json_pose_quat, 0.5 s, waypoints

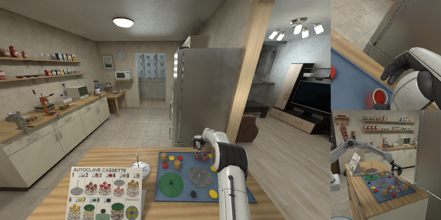R 839 -135 104, 0 0 -100, 100 3 0, 59, tips 22 26 177, 33 106 178, 9 107 178, -14 57 94, -31 56 85. Base. Camera 36 155 819, 93 0 -37, 0 -100 0
{"arm": {"position": [0.839, -0.135, 0.104], "rotation": [0.001, 0.696, 0.718, 0.001], "gripper": 0.059, "thumb": [0.022, 0.026, 0.177], "index": [0.033, 0.106, 0.178], "middle": [0.009, 0.107, 0.178], "ring": [-0.014, 0.057, 0.094], "little": [-0.031, 0.056, 0.085]}, "base": [0.000, 0.000, 0.000]}

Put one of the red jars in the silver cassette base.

{"arm": {"position": [0.839, -0.146, 0.097], "rotation": [0.002, 0.697, 0.718, 0.001], "little": [-0.030, 0.055, 0.085]}}
